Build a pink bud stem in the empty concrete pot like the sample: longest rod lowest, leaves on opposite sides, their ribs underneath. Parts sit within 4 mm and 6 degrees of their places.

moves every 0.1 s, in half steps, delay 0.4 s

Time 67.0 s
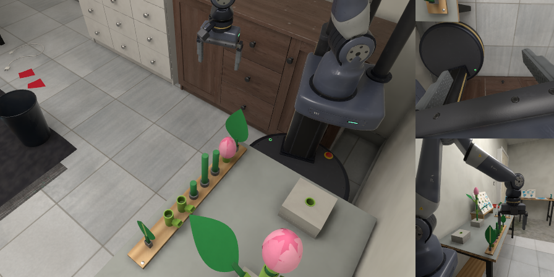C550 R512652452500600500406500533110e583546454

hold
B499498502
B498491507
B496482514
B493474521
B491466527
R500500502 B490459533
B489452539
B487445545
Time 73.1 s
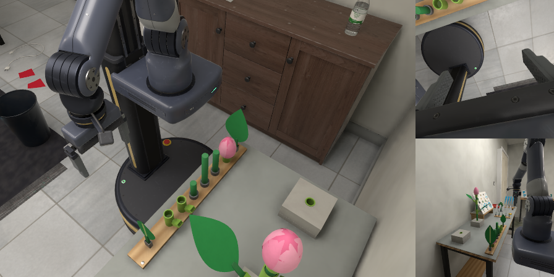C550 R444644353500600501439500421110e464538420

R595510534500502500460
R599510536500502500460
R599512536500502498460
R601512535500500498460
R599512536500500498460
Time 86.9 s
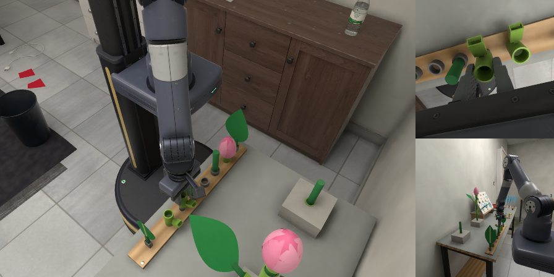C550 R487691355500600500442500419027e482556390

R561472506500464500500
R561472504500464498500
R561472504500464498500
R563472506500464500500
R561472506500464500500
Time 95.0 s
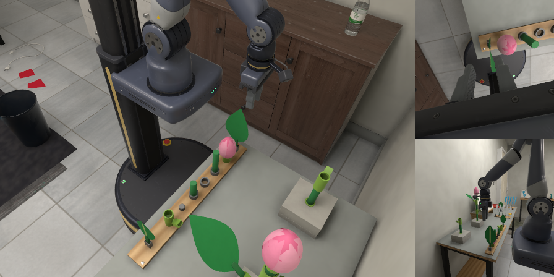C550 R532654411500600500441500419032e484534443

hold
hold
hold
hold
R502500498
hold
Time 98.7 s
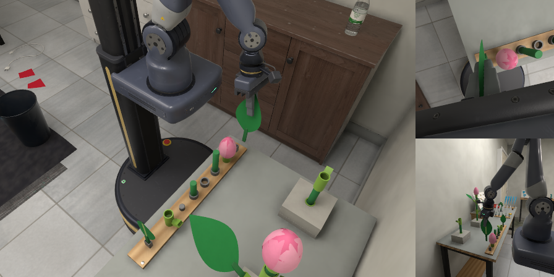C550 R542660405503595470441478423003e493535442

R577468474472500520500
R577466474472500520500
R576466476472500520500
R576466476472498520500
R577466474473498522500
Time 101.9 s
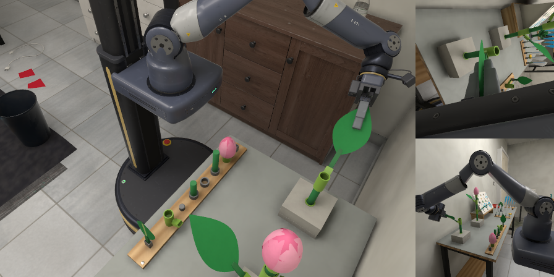C550 R598650378467555423466417456003e547573437

hold
hold
hold
R495502495500500500527
hold
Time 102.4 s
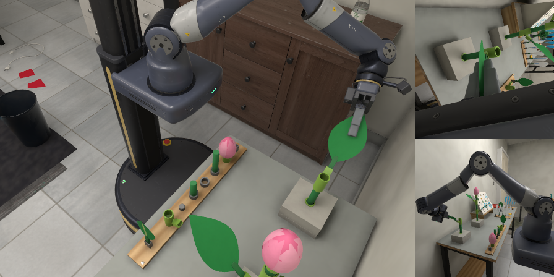C550 R597652376467554423466417456003e547573436

R496502497
hold
hold
hold
R503494510500500500524
R515486524
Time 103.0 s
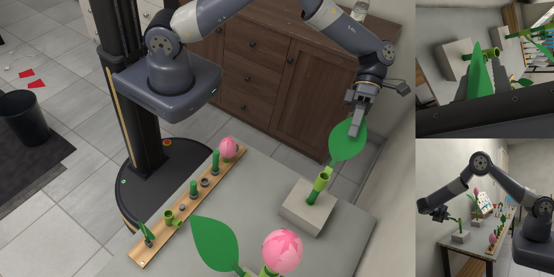C550 R596653375467554423466417456030e547573435

R517478540
R509472553
R486470562504500498500
R458476568509502495500
R430492551515502492500
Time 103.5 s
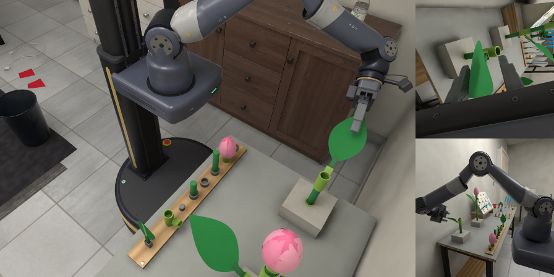C550 R599649382467554423467417456054e547573438

R410520522525504489500
R399536497530504486500
R396542489532504484500
R398542491532504484500
R398540491532504484500
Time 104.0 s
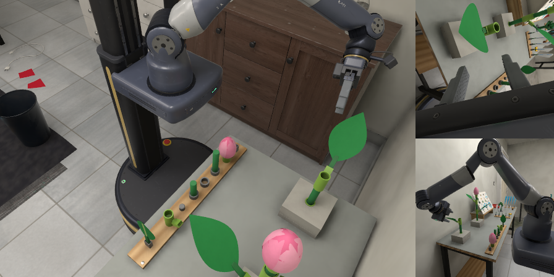C550 R583649394470567432460427445054e536559443

R398540491532504484486
R398540491532504484500
R400538491532504486500
R400538491532504486500
R398540491532504484500
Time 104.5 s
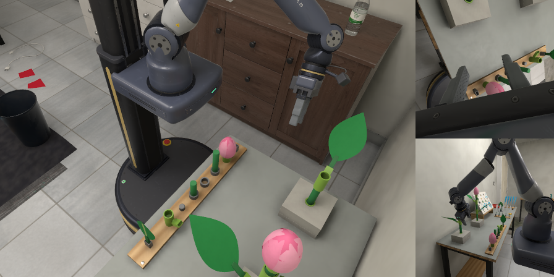C550 R558660392479586454449450430051e517545436

R400538493530504484500
R400536493530504486500
R402536491529502488500
R412538491521502491500
R429534493511502494500
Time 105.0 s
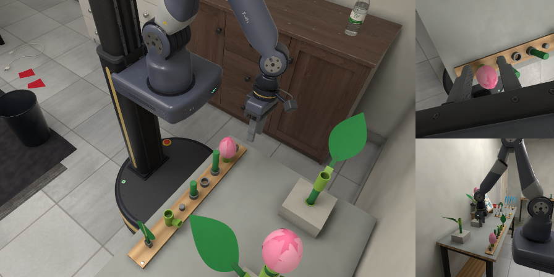C550 R528672390494599486441485421040e501540427

R451524494506500497500
R477510497
hold
hold
hold
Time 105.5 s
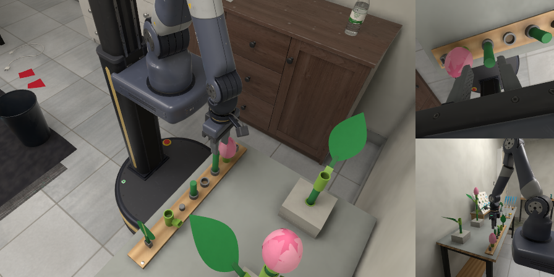C550 R510680388501600500439500421040e494542415

hold
hold
R504500501
hold
hold
hold
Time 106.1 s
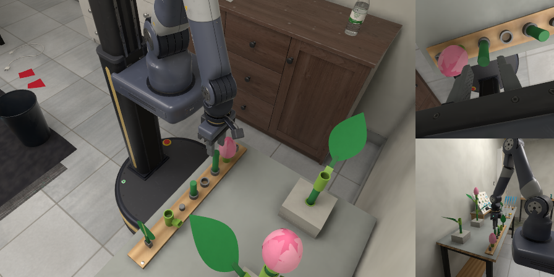C550 R509680388500600500439500421040e494543415

R498518500
R498536500
R500544500
R500544500
R500540500
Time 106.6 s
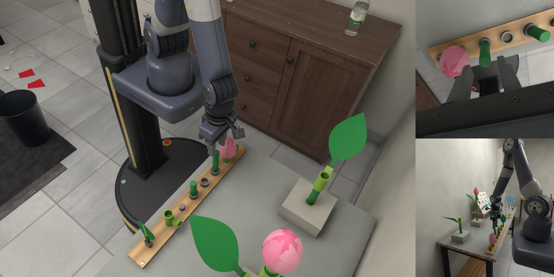C550 R510682388500600500439500421040e495544413

R498530500
R498514500
hold
R500500500
R500500500500500500460
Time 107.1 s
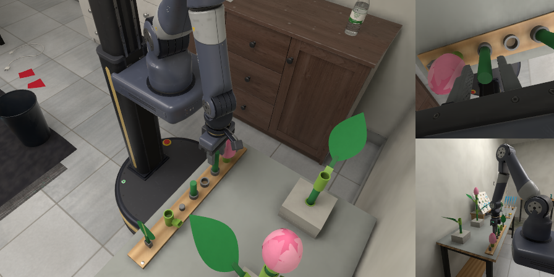C550 R510693388500600500439500421040e501551403

hold
hold
hold
hold
hold
R498488500
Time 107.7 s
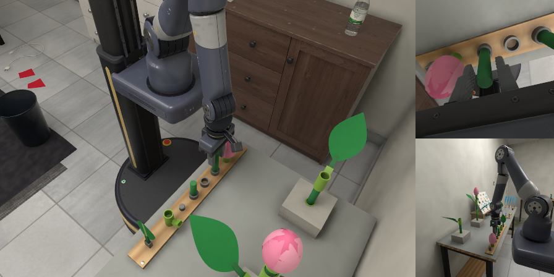C550 R510693388500600500439500421021e501552402

R500466500
R507446495
R521436487
R539432477
R558434464
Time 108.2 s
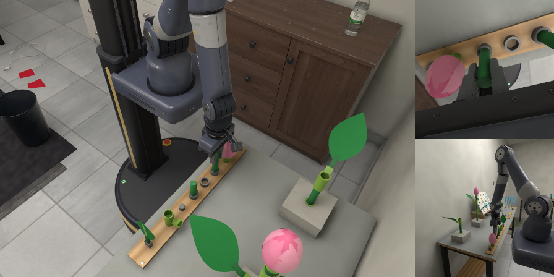C550 R510691388500600500439500421019e499549405

R569436457
R575436454
R575438456
R575436456
R571438456
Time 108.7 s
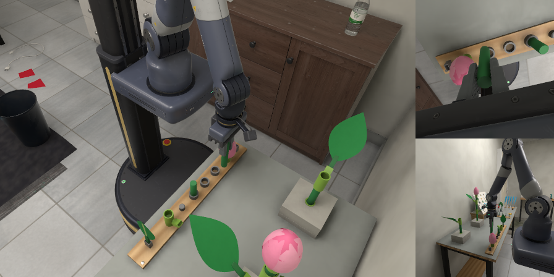C550 R520674381500600500439500421019e496542417

R573436454
R573438456
R573438456
R573442456
R577446454
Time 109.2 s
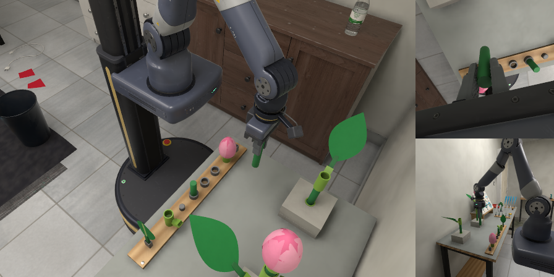C550 R541656369500600500439500421019e500543418

R571464457
R562490462
R541504475
R517504488
R502500498
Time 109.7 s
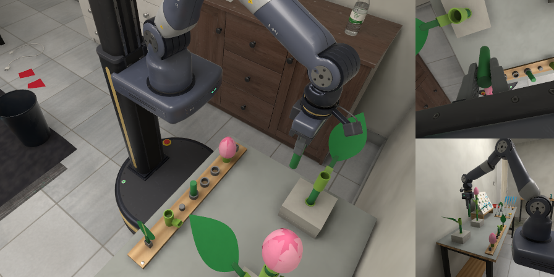C550 R562641356500600500439500421019e509550412

hold
hold
hold
hold
R496498502
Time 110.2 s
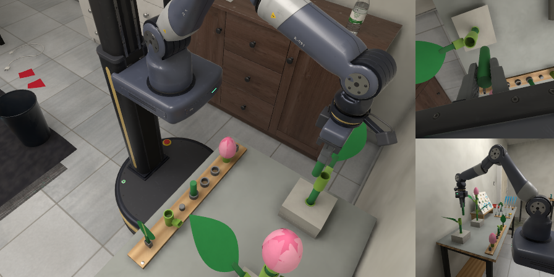C550 R569641351500600500439500421019e514554409

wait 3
R515502506
R532506512
R538508513
R534510512
R519514508
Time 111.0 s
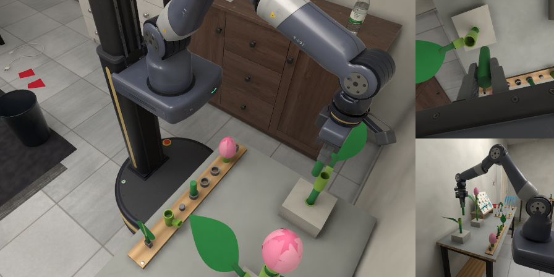C550 R569641352500600500439500421019e514554409

R504516503
R498518500
R498520500
R498524500
R498528500
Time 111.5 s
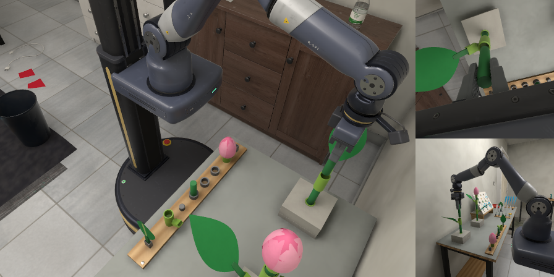C550 R577645354500600500439500421019e519557408

R496526501
R498520500
R498510500
hold
hold
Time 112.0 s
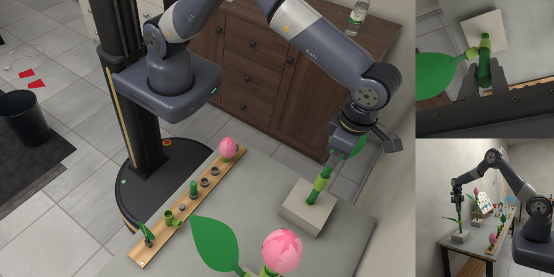C550 R577652354500600500439500421019e520559407

R498502502500500500514
hold
hold
hold
R498482500500500500507
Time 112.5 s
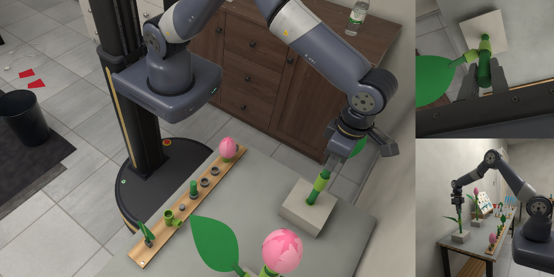C550 R577653354500600500439500421020e521560407

R496454501
R485434512
R465430529
R446454547
R429490562
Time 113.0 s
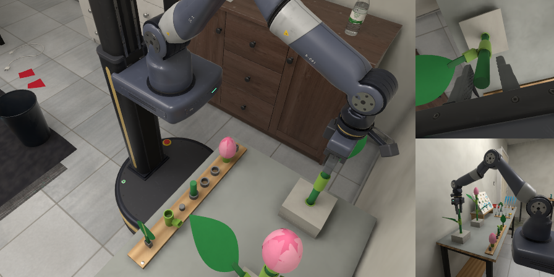C550 R577651354500600500439500421040e520558408

R420514569
R418520569
R415524561
R410532550
R405540532502500500503
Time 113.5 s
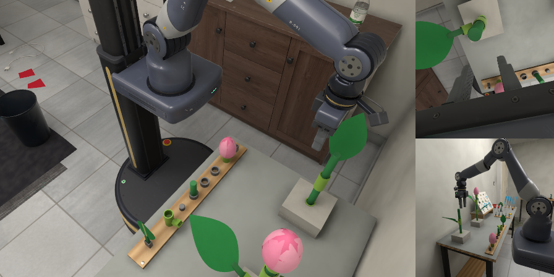C550 R565641365500600500439500421040e507545419

R406546508
R409550486
R415552467
R418556456
R419556452
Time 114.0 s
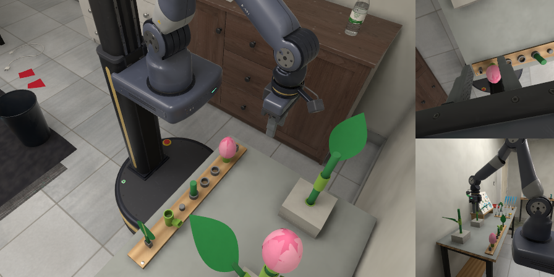C550 R538651378500600500439500421043e494538427

R421554450
R423554448
R423556448498500502500
R423554448
R423554448
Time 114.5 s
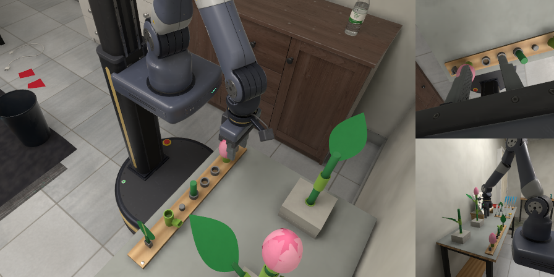C550 R518665368501600501439501421043e491542414

R423556448
R421556450
R419556450
R426550459
R438540476
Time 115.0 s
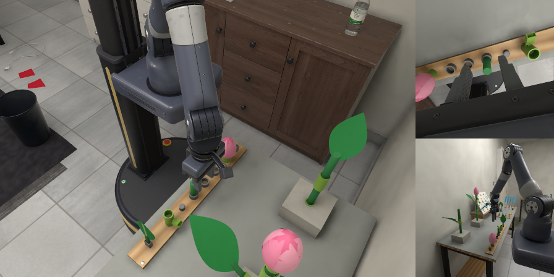C550 R496680355500600501439501421043e485551397

R458526487
R481510496
R496500501
hold
hold
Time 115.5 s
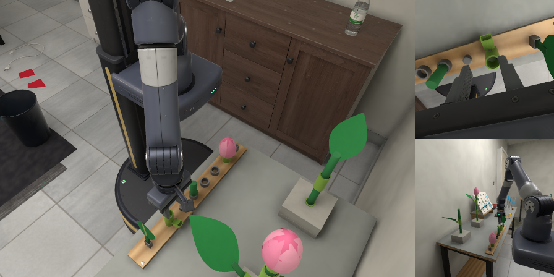C550 R477694344500600501439501421043e475561384

R500500500
R500504500
R500520502
R502536504
R502540502
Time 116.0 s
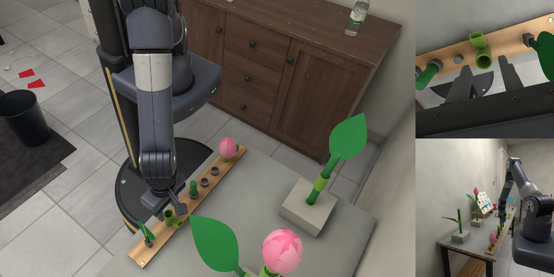C550 R476694344500600500439500421043e475561384

R500534502
R500518502
hold
hold
R498500500500498500460
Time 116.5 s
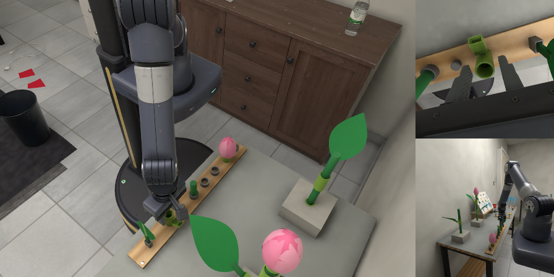C550 R476703344500600500439500421043e475567379

R498500500500498500460
R500498502500500500462
R500498502
hold
hold
R500496500
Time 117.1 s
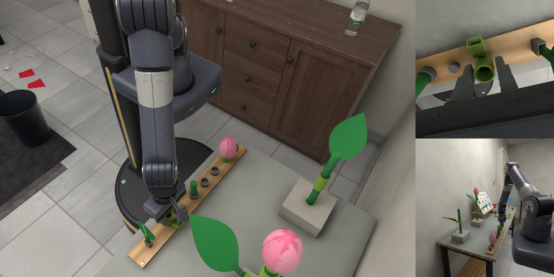C550 R476703344500600500440500420027e475567379

R500478500
R502456500
R512438498500502500500
R526432497500508500500
R544436500500520500500
R561444506500530500500
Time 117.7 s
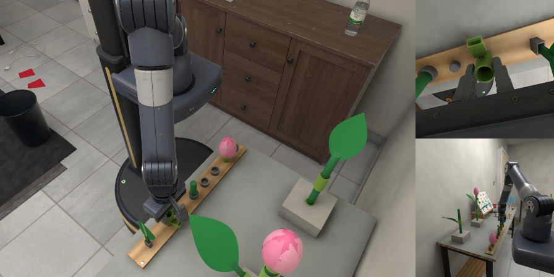C550 R476700344500600500439500420027e475564382

R570448509500536500500
R570448509500536498500
R570448509500536498500
R572448509500536498500
R570450509502536500500
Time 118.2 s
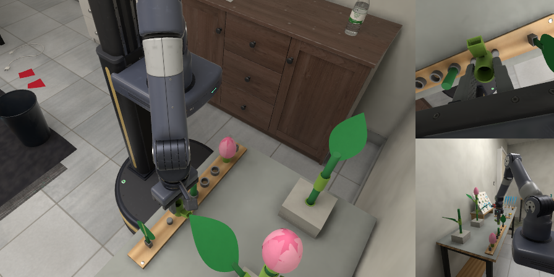C550 R489682345499600500424499435027e482554393

R570448511502536500500
R570448509500536498500
R570448509500536498500
R570448509500536500500
R568450509500536500500
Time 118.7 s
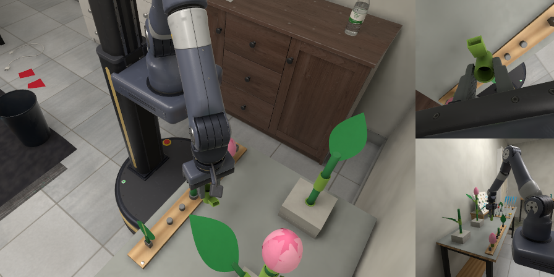C550 R507670347499600500408499461027e490548402

R570448509500536498500
R570448509502536498500
R568448509502536500500
R568450509500536500500
R570450509500536498500
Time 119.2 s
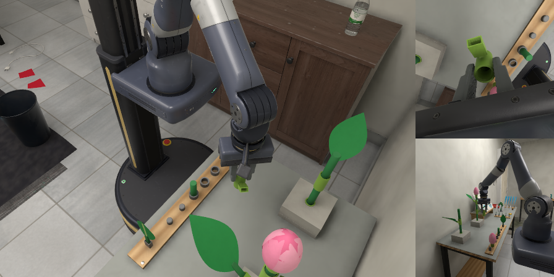C550 R526655349499600500400499495027e495545410

R570448509500536498500
R570448509500538500500
R568450509500536500500
R572452509500534498500
R576460510502532498500
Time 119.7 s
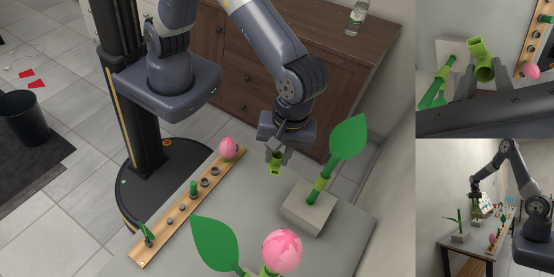C550 R546641351500600500404500529027e501546413

R574480511502522500500
R560502508500510500500
R533506504
R510502501500502498500
R498498500
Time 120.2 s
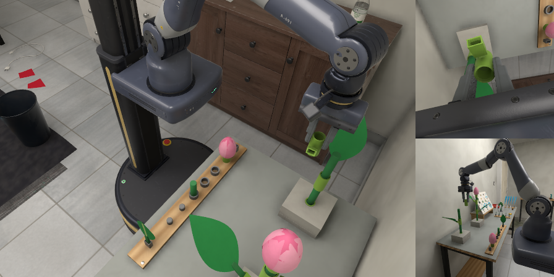C550 R568629354500600501419499559027e510550412

hold
hold
hold
R516506502
R533514504
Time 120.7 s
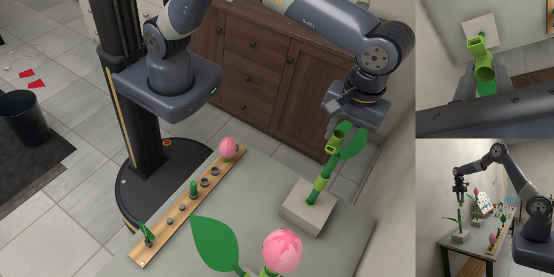C550 R573630354500600500421500561027e513552412

R527520505
R511520505
R500518502
R498520500
R498526500
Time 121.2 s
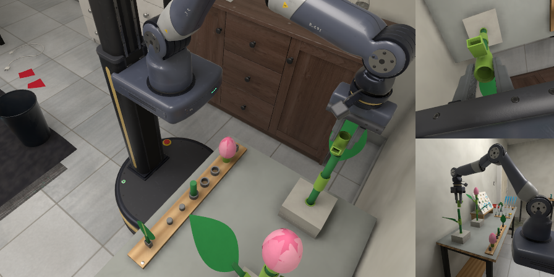C550 R578634355500600500421500561027e517555410

R498530500
R498528500
R498522500
hold
R498508502
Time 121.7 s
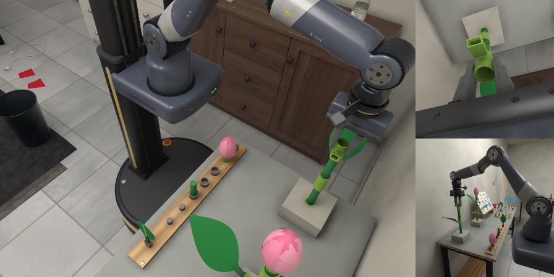C550 R578641355500600500421500561027e518556409

hold
hold
hold
R498508502500500500514
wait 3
R496480502
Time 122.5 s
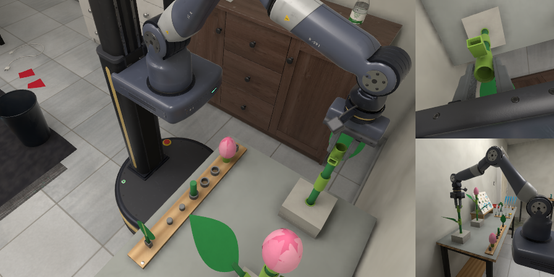C550 R578642355500600499421500561029e518557409

R493450505
R470434504498500502500
R437436500495500505500
R412448491493500507500
R397462483489500507500
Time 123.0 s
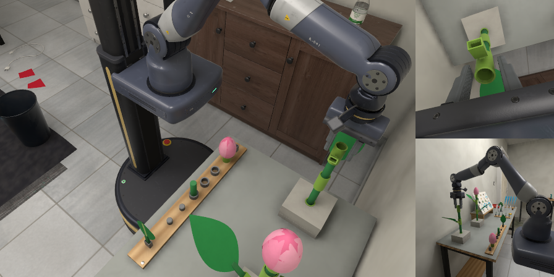C550 R578639355500600500421500561041e517555410

R392480478487500510489
R390496478487500512500
R394516477487500512500
R398538477485500512500
R404556478485500510500
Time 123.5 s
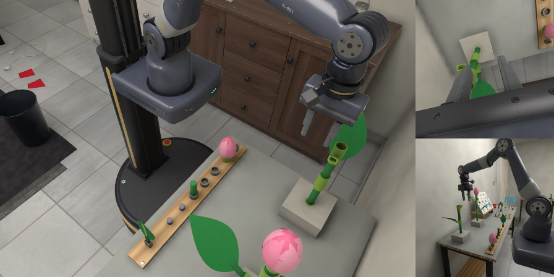C550 R552626352493599490420500561035e503544417

R413566481487500510500
R417570483487500512500
R417572483487500512500
R417572481487502510500
R415572481485502510500
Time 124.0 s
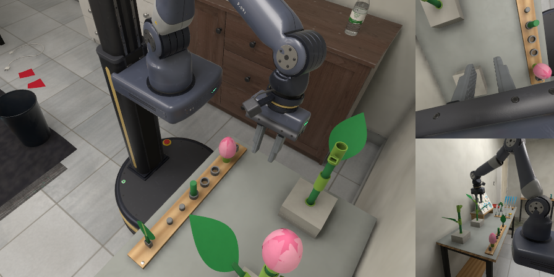C550 R528638346484597479420500561030e494541420

R417570483487500510500
R417572483487500510500
R419570480487500510500
R417570481485500510500
R415572481485500510500
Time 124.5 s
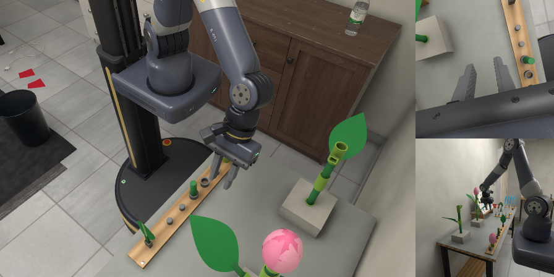C550 R502660341474591467421500561030e492543412

R417570483487500510500
R421572482489500509500
R425576481489500507500
R435574482493500505500
R452562484
